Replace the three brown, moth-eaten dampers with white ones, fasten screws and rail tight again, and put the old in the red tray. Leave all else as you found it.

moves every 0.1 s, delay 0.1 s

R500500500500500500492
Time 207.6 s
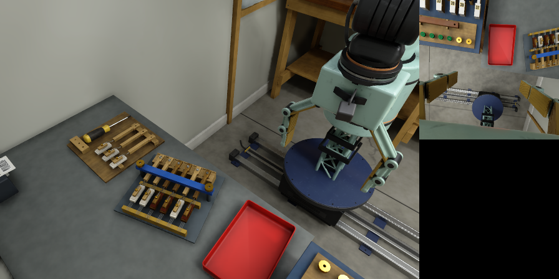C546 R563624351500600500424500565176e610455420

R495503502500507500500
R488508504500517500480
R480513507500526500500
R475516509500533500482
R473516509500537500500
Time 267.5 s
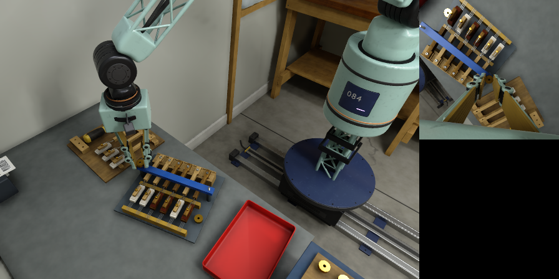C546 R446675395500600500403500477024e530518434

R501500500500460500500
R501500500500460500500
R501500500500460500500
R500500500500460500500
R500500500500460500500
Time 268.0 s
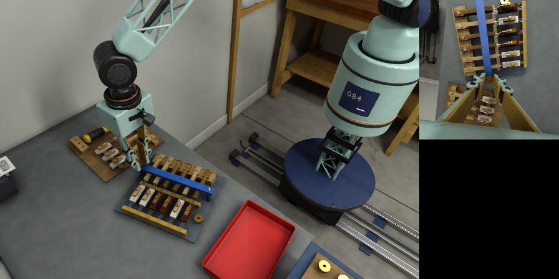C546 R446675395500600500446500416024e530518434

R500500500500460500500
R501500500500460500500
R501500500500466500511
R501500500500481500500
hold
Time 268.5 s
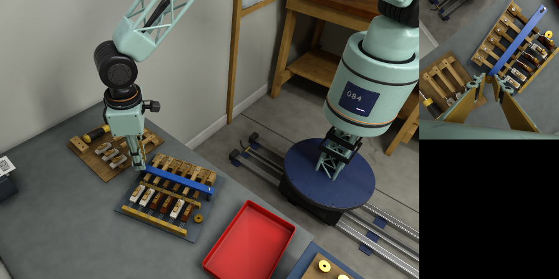C546 R446675395500600500518500402025e530518434

hold
hold
R499500500500500500500
hold
hold
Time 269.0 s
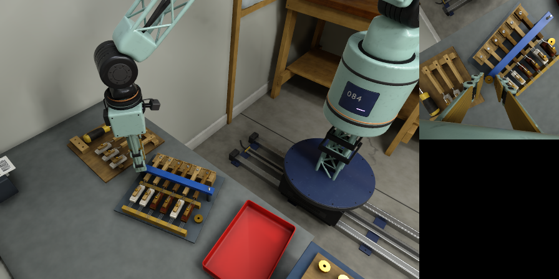C546 R446674394500600500523500403035e530518434

R500500500500517500500
R500500500500535500500
R500500500500540500500
R500500500500540500500
R500500500500540500500
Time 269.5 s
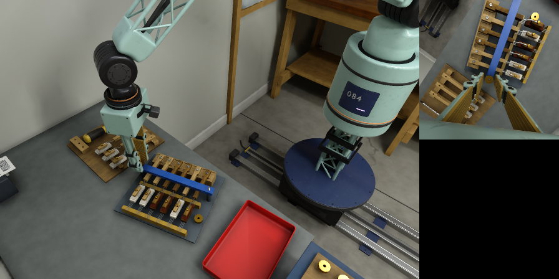C546 R446674395500600500474500404035e530518434

R500500500500540500500
R500500500500540500500
R500500500500539500500
R500500500500540500500
R500500500500540500500
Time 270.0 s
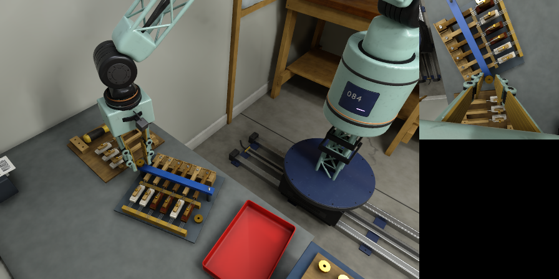C546 R446674395500600500414500449035e530518434

R500500500500540500500
R500500500500540500500
R500500500500539500500
R500500500500540500500
R500500500500540500500
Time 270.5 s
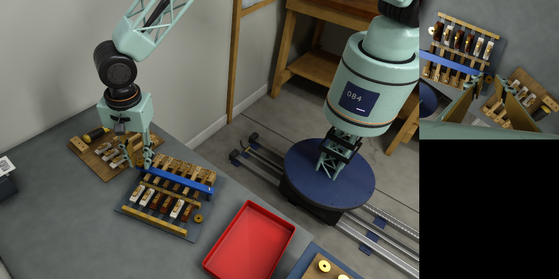C546 R446674395500600500403500524035e530518434

R500500500500540500500
R500500500500540500500
R500500500500540500500
R500500500500539500500
R500500500500539500500
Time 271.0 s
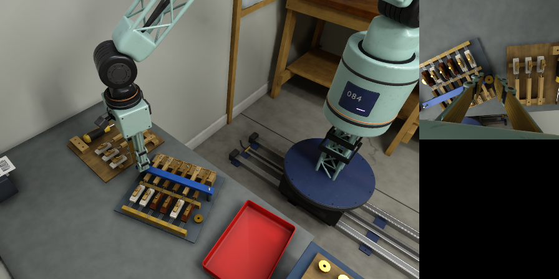C546 R446674395500600500448500585035e530518434

R500500500500540500500
R500500500500540500500
R500501500500540500500
R500501500500540500500
R500500499500539500500
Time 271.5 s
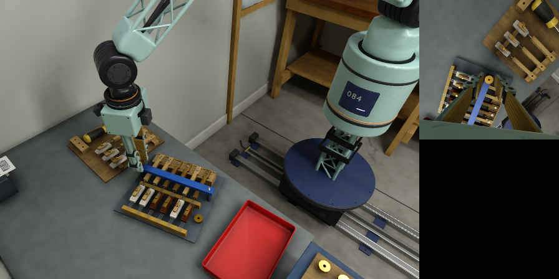C546 R446675395500600500515500599035e530518434

R500499500500539500500
R500500500500540500500
R500500500500540500500
R500500500500540500500
R500500500500540500500
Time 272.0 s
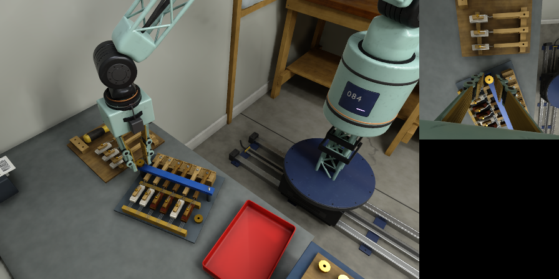C546 R445674394500600500584500554035e530518434

R500500500500540500500
R500500500500535500479
R500500500500520500500
R500500500500506500500
hold
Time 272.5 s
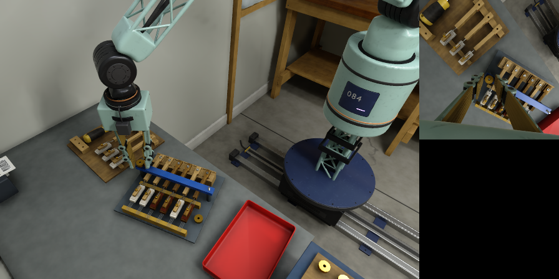C546 R445674395500600500600500500031e530518434

hold
R500500500
R500500500500496500500
R500500500500481500500
R500500500500467500500
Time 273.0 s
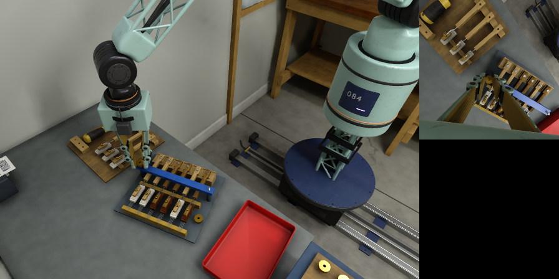C546 R446675395500600500600500507024e530518434

R500500500500461500500
R500500500500460500500
R500500500500460500500
R500500500500460500500
R500500500500461500500
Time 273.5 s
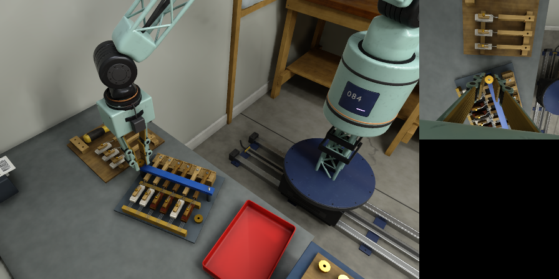C546 R446674395500600500568500573024e530518434

R500500500500461500500
R500500500500460500500
R500500500500460500500
R500500500500460500500
R500500500500460500500
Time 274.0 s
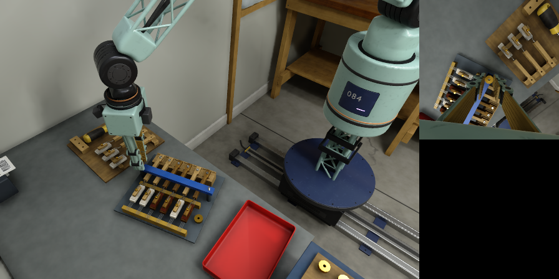C546 R446674395500600500498500600024e530518434

R500500500500460500500
R500500500500460500500
R500500500500460500500
R500500500500460500500
R500500500500460500500
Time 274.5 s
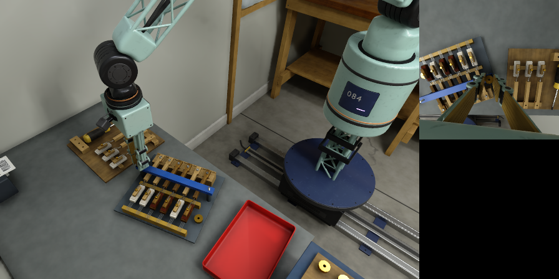C546 R446674395500600500428500570024e530518434

R500500500500461500500
R500500500500460500500
R500500500500460500500
R500500500500460500500
R500500500500461500500
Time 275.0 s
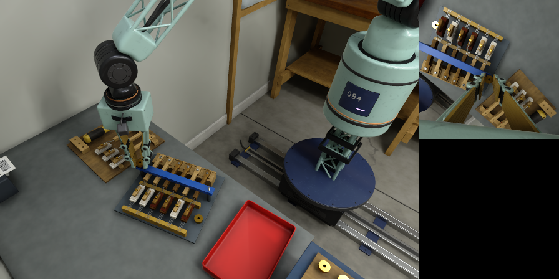C546 R446674395500600500400500500024e530518434

R500500500500461500500
R500500500500460500500
R500500500500460500500
R500500500500460500500
R500500500500460500500
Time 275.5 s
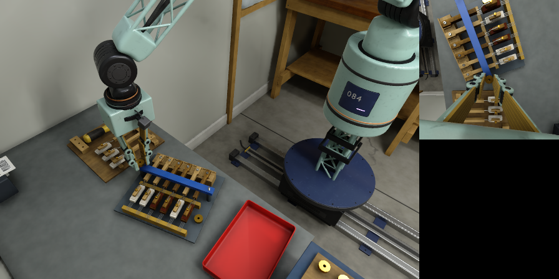C546 R446674395500600500428500430024e530518434

R500500500500460500500
R500500500500461500500
R500500500500461501500
R500500500500460501500
R500500500500465500500
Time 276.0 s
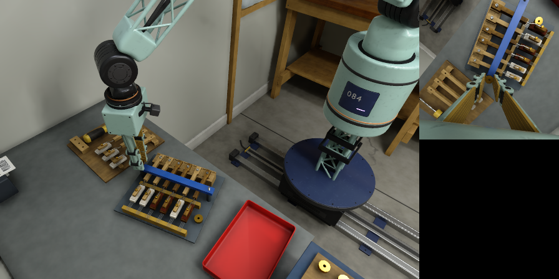C546 R446674395499600500497500400024e530518434

R500500500500480499500
hold
hold
R500500500500501500510
hold
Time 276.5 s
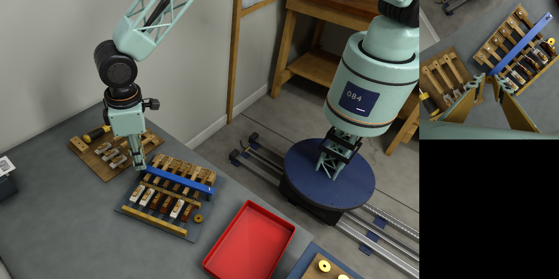C546 R446674395500600500523500403024e530518435

R500500500500500500500
hold
hold
R500500500500512500500
R500500500500529500500
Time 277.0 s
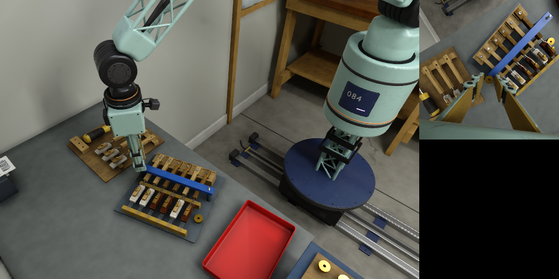C546 R446674395500600500520500402035e530518435

R500500500500538500500
R500500500500540500500
R500500500500540500500
R500500500500540500500
R500500500500540500500
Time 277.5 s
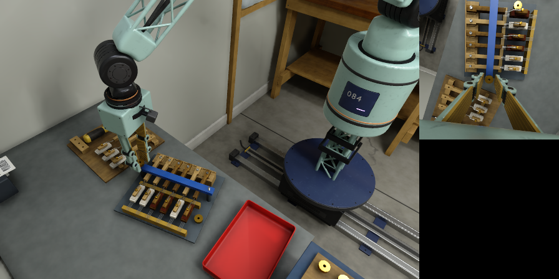C546 R445674395500600500449500414035e530518435

R500500500500540500500
R500500500500540500500
R500500500500540500500
R500500500500539500500
R500500499500539500500
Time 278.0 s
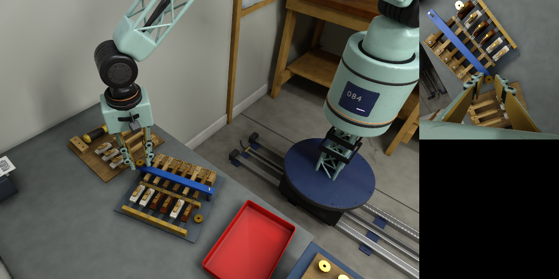C546 R445674395500600500403500474035e530518434

R500500499500540500500
R500500500500540500500
R500500501500539500500
R500500500500540500500
R500500500500540500500
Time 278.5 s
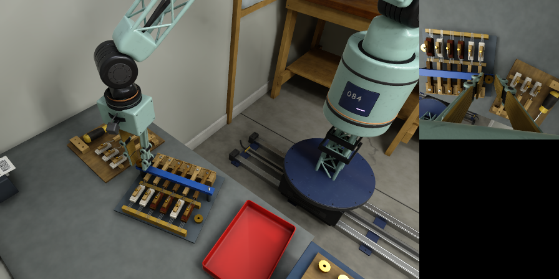C546 R445674395500600500413499549035e530518434

R500500500500540500500
R500500500500539500500
R500500500500540500500
R500500500499540500500
R500500500499539500500
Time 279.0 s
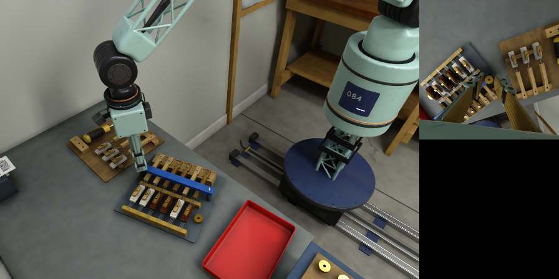C546 R445674395500600501465499594035e530518434

R500500500500540500500
R500500500500540499500
R501500500500540500500
R500500500500540500500
R500500499500539500500
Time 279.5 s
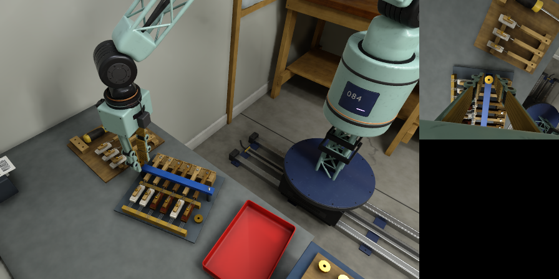C546 R446674395500600500547500588035e530518434

R500501500500539500500
R500500500500540500500
R500500500500540500500
R500500500500540500500
R500500500500539500479
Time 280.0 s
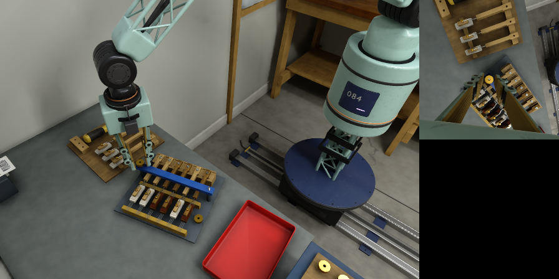C546 R446674394500600500595500530035e530518434

R500500500500526500500
R500500500500509500500
hold
hold
hold
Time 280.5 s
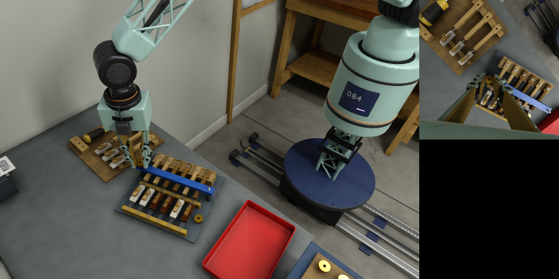C546 R446674394500600500600500500024e530518434

R500500500500499500500
R500500500500486500500
R500500500500470500500
R500500500500462500500
R500500500500460500500
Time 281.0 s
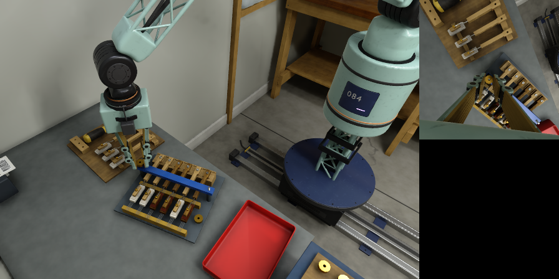C546 R446674394500600500597500523024e530518434

R500500500500460500500
R500500500500460500500
R500500500500460500500
R500500500500460500500
R500500500500460500500
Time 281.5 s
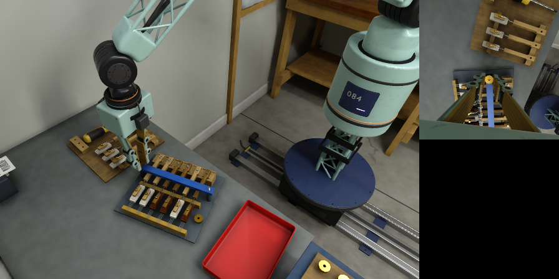C546 R446674395500600500547500588024e530518434

R500500500500461500500
R500500500500461500500
R500500500500460500500
R500500500500460500500
R500500500500460500500
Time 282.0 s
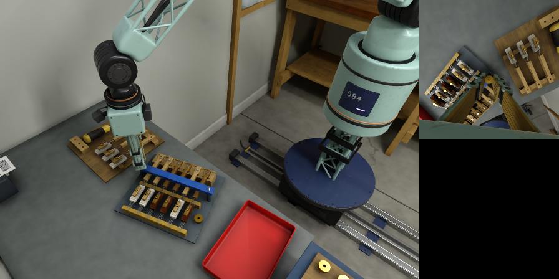C546 R446674395500600500472500596024e530518434

R500500500500460500500
R500500500500460500500
R500500500500460500500
R500500500500460500500
R500500500500461500500
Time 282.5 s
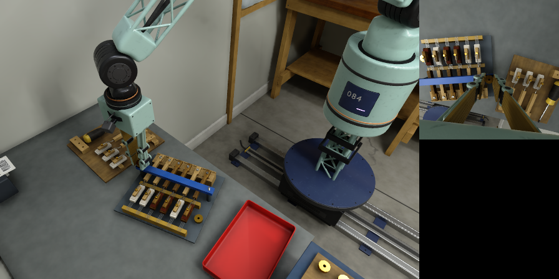C546 R446674395500600500413500549024e530518434

R500500500500461500500
R500500500500460500500
R500500500500460500500
R500500500500460500500
R500500500500460500500
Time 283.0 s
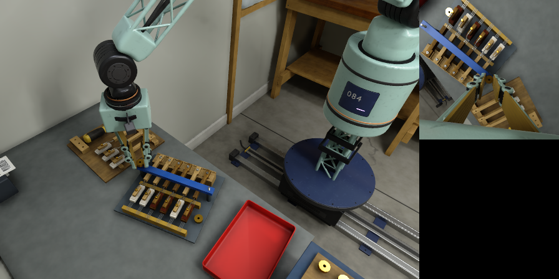C546 R446674395500600500403500475024e530518434

R500500500500460500500
R500500500500460500500
R500500500500460500500
R500500500500460500500
R500500500500460501500
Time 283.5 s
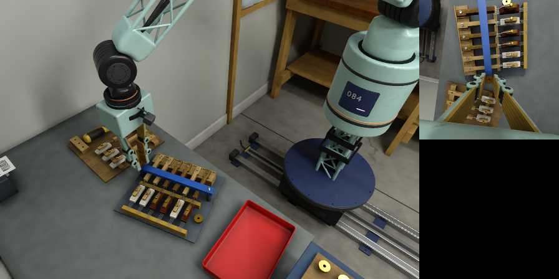C546 R445674395500600500449500414024e530518434

R500500500500460500500
R500500500500461500500
R500500500500463500500
R500500500500475500500
hold
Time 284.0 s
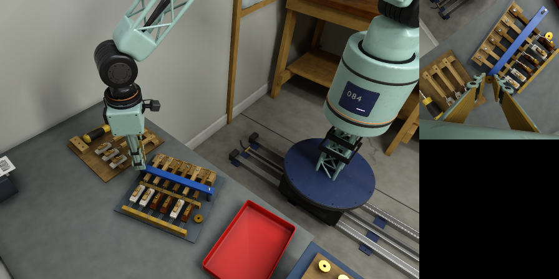C546 R446674395500600500519500402023e530518434

R500500500500499500500
hold
hold
R500499500500500499512
hold
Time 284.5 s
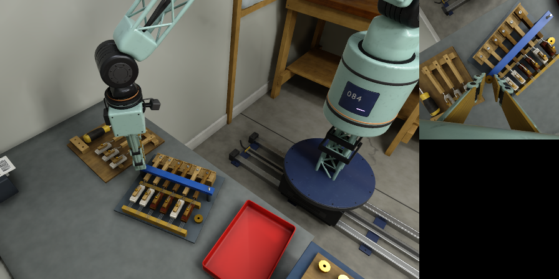C546 R445674395500600500522500402023e531517434

hold
hold
R500500500
hold
R500500500500502500500
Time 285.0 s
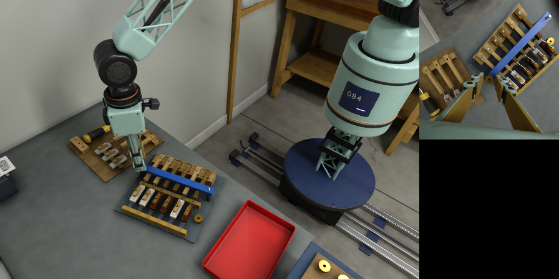C546 R445674395500600500522500402036e530518435

R500500500500516500500
R500500500500531500500
R500500500500538500500
R500500500500540500500
R500500500500540500500
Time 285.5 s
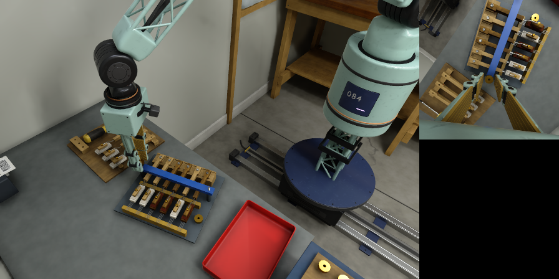C546 R445674395500600500483500402036e530518435

R500500500500540500500
R500500500500540500500
R500500500500540500500
R500500500500539500500
R501500500500540500500
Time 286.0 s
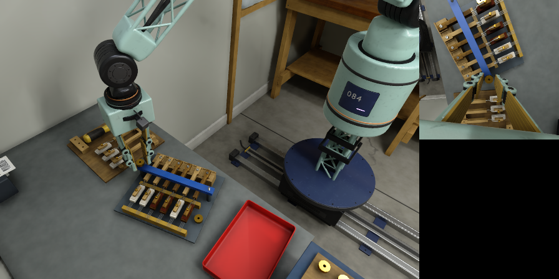C546 R445674395500600500414500448036e530517434

R500500500500540500500
R500500500500540500500
R500500500500540500500
R500500500500539500500
R500500500500539500500
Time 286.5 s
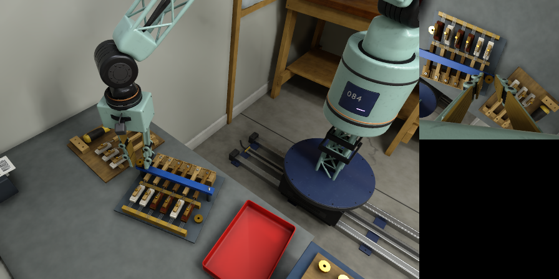C546 R446674395500600500401500516036e531517434

R500500500500539499500
R500500499500540500500
R500501500500540500500
R501500500500539500500
R500500500500539500500
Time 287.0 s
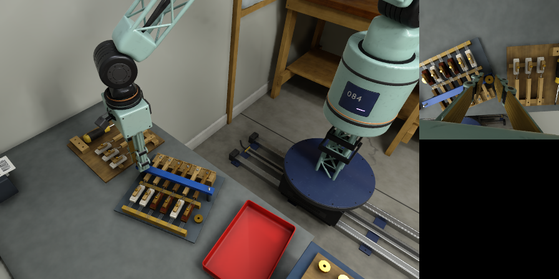C546 R446674395500600500446500584036e530518434

R500500500500540500500
R500500500500540500500
R500500500500540500500
R500500500500539500500
R500500500500539500500
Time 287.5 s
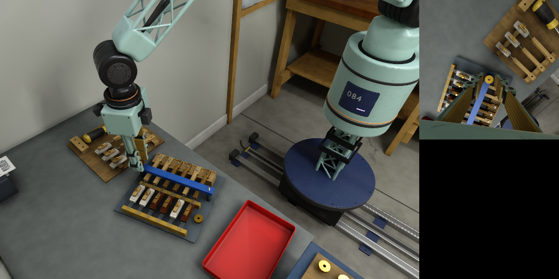C546 R446674395500600500521500598036e530518434

R500500500500540500500
R500500500500540500500
R500500500500539500500
R500500500500539500500
R500500500500540500500
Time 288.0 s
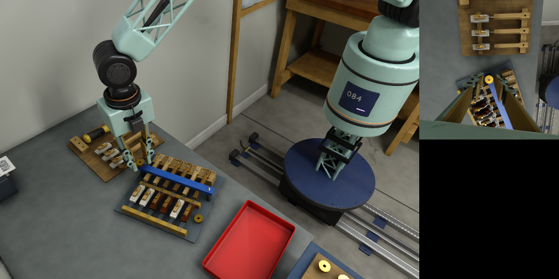C546 R446674395501600500583499556036e530518434

R500500500500540500500
R500500500500539501500
R500500500500539501500
R500500500500540500500
R500500500500540500500
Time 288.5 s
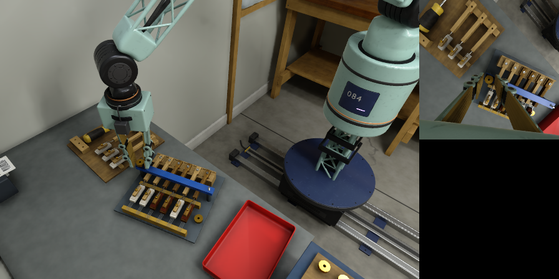C546 R446674395500600500599500483036e530518434

R500500500500540500500
R500500500499530500479
R500500500500514500500
R500500500500503500500
hold
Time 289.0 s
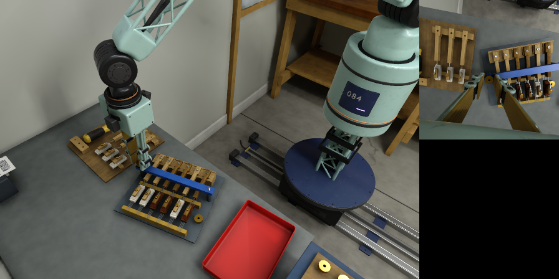C546 R446674395500600500577500436032e530518434

hold
hold
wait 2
R500500500500483500500
R500500500500466500500
R500500500500460500500
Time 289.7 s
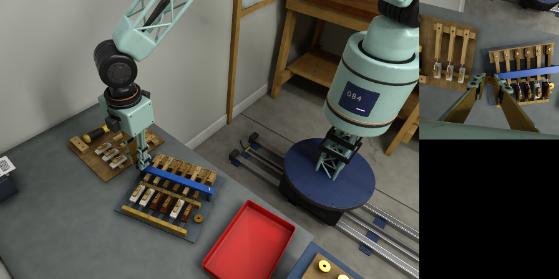C546 R446674395500600500583500445023e530518434

R500500500500460500500
R500500500500460500500
R500500500500460500500
R500500500500460500500
R500500500500461500500
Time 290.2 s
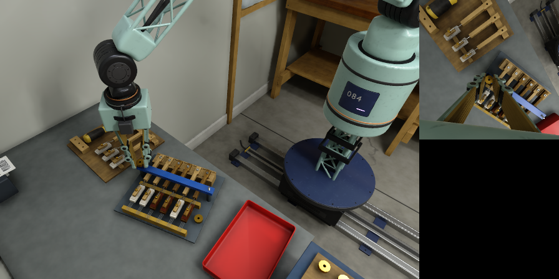C546 R446674395500600500598500519023e530518435

R500500500500460500500
R500500500500460500500
R500500500500461500500
R500500500500461500500
R500500500500460500500
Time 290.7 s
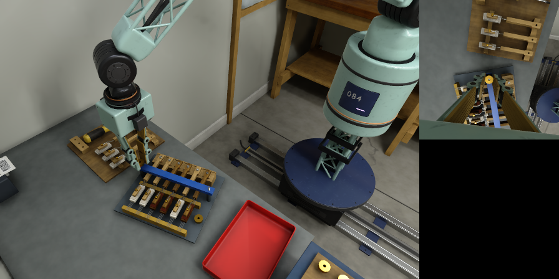C546 R446674395500600500563500577023e530518434

R500500500500460500500
R500500500500460500500
R500500500500460500500
R500500500500460500500
R500500500500460500500
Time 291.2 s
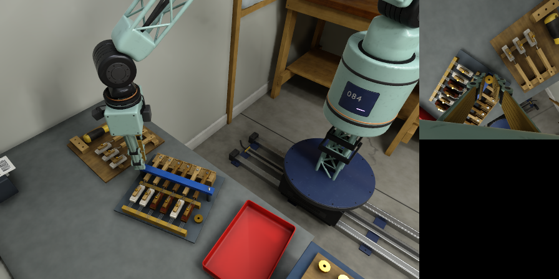C546 R445674395500600500484500599023e530518434

R500500500500460500500
R500500500500460500500
R500500500500461500500
R500500500500461500500
R500500500500460500500
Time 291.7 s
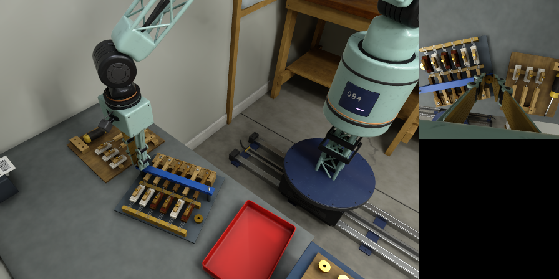C546 R446674395500600500420500559023e530518434

R500500500500460500500
R500500500500461500500
R500500500500460500500
R500500500500460500500
R500500500500461500500
